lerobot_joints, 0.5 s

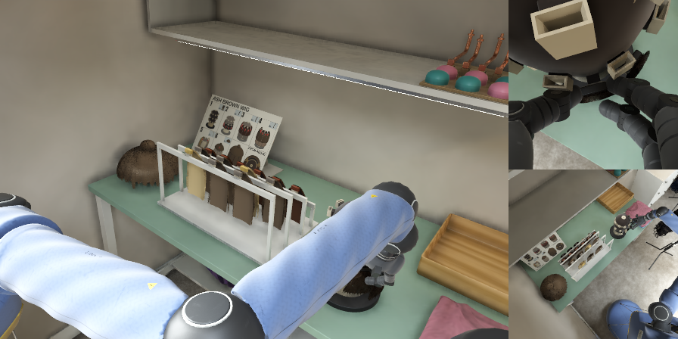R joints 71 123 -74 89 -62 27 167, 321 -1015 153, 52 4 -86, -14 -98 -13, 21, tips 0 -23 176, 15 23 179, -15 18 177. Torso joints 508. Base. Camera -482 -799 850, 88 9 -47, 12 -99 5
{"j1.pos": 70.9, "j2.pos": 122.7, "j3.pos": -74.0, "j4.pos": 89.2, "j5.pos": -61.8, "j6.pos": 26.7, "j7.pos": 167.2, "grip.pos": 14, "thumb_x.pos": 0.0, "thumb_y.pos": -23.4, "thumb_z.pos": 176.3, "index_x.pos": 15.2, "index_y.pos": 22.9, "index_z.pos": 178.8, "middle_x.pos": -15.2, "middle_y.pos": 17.8, "middle_z.pos": 177.1, "t1.pos": 508.4, "forward.pos": 0.0, "left.pos": 0.0, "turn_left.pos": 0.0}

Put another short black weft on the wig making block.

{"j1.pos": 71.6, "j2.pos": 122.4, "j3.pos": -75.6, "j4.pos": 89.5, "j5.pos": -60.7, "j6.pos": 26.1, "j7.pos": 167.5, "grip.pos": 4, "thumb_x.pos": 0.0, "thumb_y.pos": -21.1, "thumb_z.pos": 175.2, "index_x.pos": 15.2, "index_y.pos": 17.6, "index_z.pos": 177.5, "middle_x.pos": -15.2, "middle_y.pos": 17.8, "middle_z.pos": 177.6, "t1.pos": 508.3, "forward.pos": -0.1, "left.pos": 0.0, "turn_left.pos": 0.0}
